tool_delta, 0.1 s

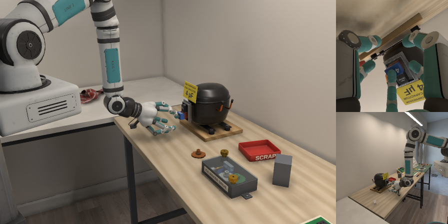R -6 489 1177, 81 46 37, 42 -89 20, 64, tips 0 -41 147, 39 -13 146, 24 34 146, -22 30 147, -39 -13 146. Base. Camera 550, -1 36 93, 100 3 0

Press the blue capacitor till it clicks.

R491496491501501500518t500501500i501500500m500501500r491527502l499500500 B500500500
